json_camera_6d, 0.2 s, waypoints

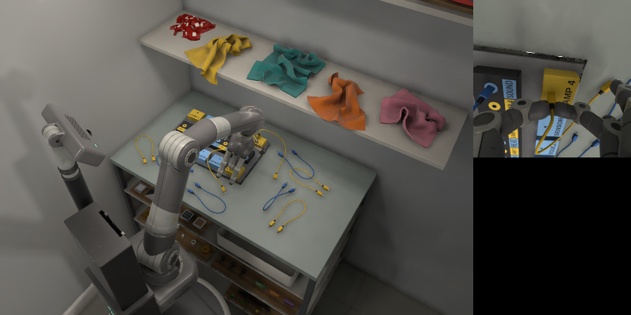R -5 23 1755, -21 62 75, -43 63 -64, 5, tips 0 -16 158, 30 94 176, 0 13 160, -30 95 176. Base. Camera 1381, 0 -67 -74
{"arm": {"position": [-0.005, 0.023, 1.755], "rotation": [0.878, 0.461, -0.131, -0.429, 0.633, -0.644], "gripper": 0.005, "thumb": [0.000, -0.016, 0.158], "index": [0.030, 0.094, 0.176], "middle": [0.000, 0.013, 0.160], "ring": [-0.030, 0.095, 0.176]}, "base": [0.000, 0.000, 0.000]}

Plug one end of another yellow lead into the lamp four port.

{"arm": {"position": [-0.003, 0.022, 1.753], "rotation": [0.878, 0.460, -0.133, -0.427, 0.626, -0.653], "gripper": 0.007, "thumb": [0.000, -0.018, 0.158], "index": [0.030, 0.094, 0.177], "middle": [0.000, 0.014, 0.160], "ring": [-0.030, 0.095, 0.176]}, "base": [0.000, 0.000, 0.001]}
